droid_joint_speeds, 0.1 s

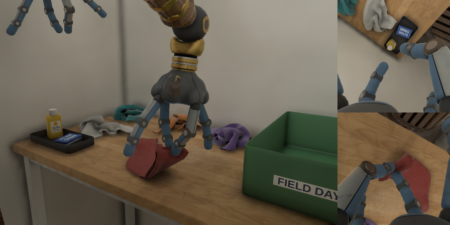R joints 22 -13 -23 81 -1 -77 -66, 359 -164 97, -15 7 -99, 40 92 1, 1, tips 0 -10 179, 115 0 177, -4 10 179, -116 0 177. L joints -8 -23 7 130 2 -95 78, 410 248 379, 20 0 -98, -25 -97 -5, 41, tips 0 30 179, 146 0 158, 0 -30 179, -144 0 160. Torso joints 829. Base. Camera -181 -481 339, 83 50 -25, 52 -86 0

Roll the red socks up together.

[-0.05, -0.09, 0.12, -0.08, -0.13, 0.33, -0.23, 1.00, 0.000, 0.000, 0.000, 0.000, 0.000, 0.000, 0.000, 0.000, 0.000, 0.000, 0.000, 0.000, 0.00, 0.00, 0.00, 0.00, 0.00, 0.00, 0.00, 0.79, 0.000, 0.000, 0.000, 0.000, 0.000, 0.000, 0.000, 0.000, 0.000, 0.000, 0.000, 0.000, 0.000, 0.000, 0.000, 0.00]
